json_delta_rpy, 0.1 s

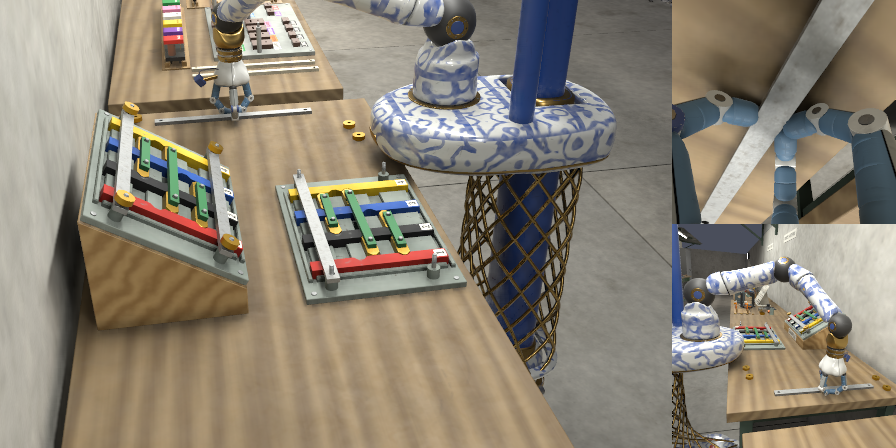R 512 -270 -2, 1 2 -100, 1 -100 -2, 13, tips 0 -29 131, 7 4 130, -5 4 131. Base. Camera 597 1616 784, -15 -85 -51, -98 18 0

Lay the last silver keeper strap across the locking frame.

{"arm": {"position": {"x": 0.0, "y": -0.1, "z": 8.3}, "grip": 0.07}}
